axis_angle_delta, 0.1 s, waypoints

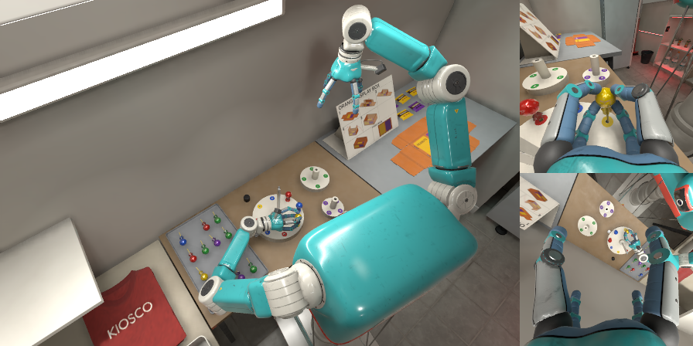R 402 -116 617, 0 0 -100, 0 100 0, 126, tips 0 -73 123, 72 0 123, 0 72 123, -72 0 123. L 340 32 104, -17 -97 -17, -74 1 67, 24, tips 0 17 122, 19 0 123, 0 -20 123, -19 0 123. Base. Camera -134 410 1163, 56 -26 -79, -45 -89 -3

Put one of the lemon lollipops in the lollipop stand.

right position: 0.0 -0.1 0.0; rotation: -0.14 -0.99 -0.06 0.2
left position: -0.1 0.0 -0.6; rotation: -0.87 -0.39 -0.30 1.6; gripper: 0.9; thumb: 0.0 -1.1 -0.6; index: -1.9 -0.2 -1.0; middle: 0.0 1.9 -0.9; ring: 1.9 -0.2 -1.0
base: 0.0 0.0 0.0
